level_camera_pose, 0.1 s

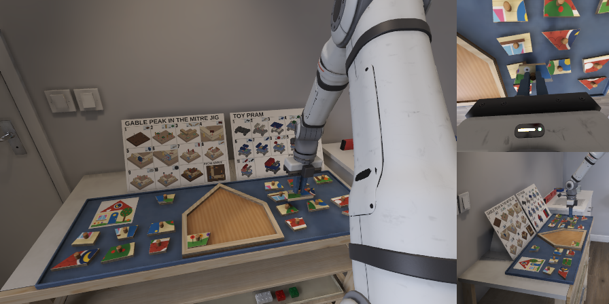R 240 459 595, 1 100 0, 98 -1 19, 11. Camera 548, 0 47 89, 100 1 0
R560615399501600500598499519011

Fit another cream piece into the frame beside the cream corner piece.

R547615392501600501598499520000
